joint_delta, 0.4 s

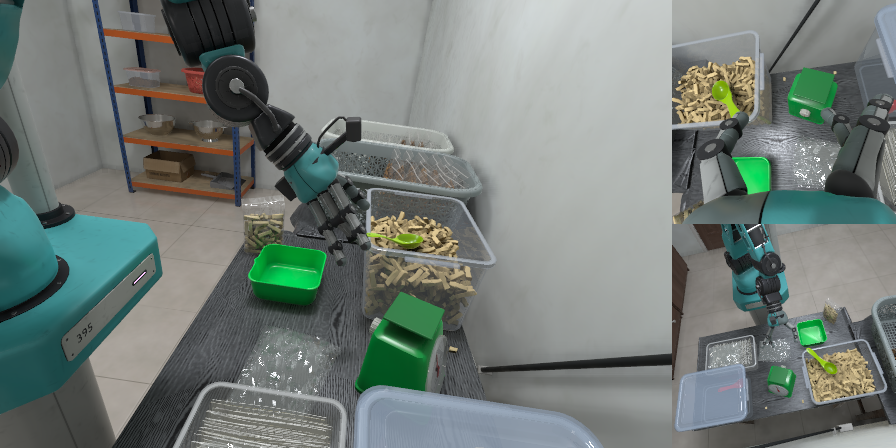R joints -27 21 141 19 -27 123, 470 130 1001, 75 6 -66, -2 -99 -11, 77, tips 0 -46 122, 19 84 110, 0 46 123, -19 84 110. Camera 452 -306 1216, -3 89 -46, 99 9 10

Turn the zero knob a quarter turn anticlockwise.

R499637518538377737475t500509500i500501499m500482500r500501499
